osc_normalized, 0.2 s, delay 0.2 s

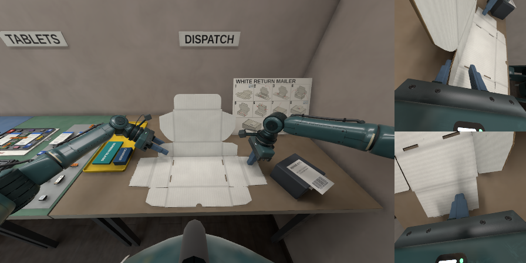R 478 -237 836, 1 15 -99, 100 0 1, 0. L 530 133 869, -4 -80 -60, -96 -13 24, 42. Base. Head -1 38. Camera 113 -1 1288, 79 -1 -61, -2 -100 0

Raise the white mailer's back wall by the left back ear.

[0.001, -0.002, 0.053, -0.003, 0.003, 0.003, 0.27, 0.002, 0.088, 0.061, 0.000, 0.005, 0.007, 0.23, 0.000, 0.000, 0.000, 0.000, 0.000]
